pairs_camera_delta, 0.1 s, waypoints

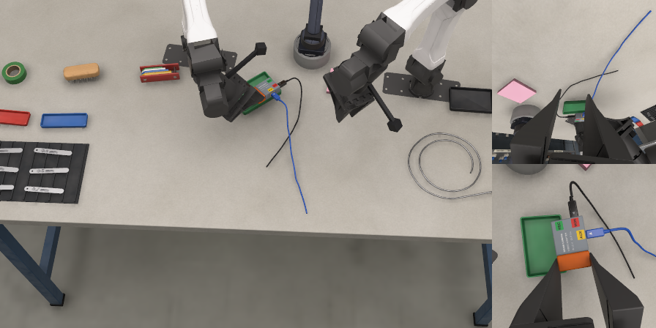R 23 -178 1716, 47 32 82, 60 56 -57, 44. L 234 -112 1603, -31 35 88, -83 36 -43, 37. Camera 1513, -4 -48 -88

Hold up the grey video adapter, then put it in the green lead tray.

R: position x=-25 y=-16 z=+27 rotation rx=+4.8 ry=+1.5 rz=+3.3 grip=-9 | L: position x=+16 y=+4 z=+0 rotation rx=-2.0 ry=+3.2 rz=+4.0 grip=-1
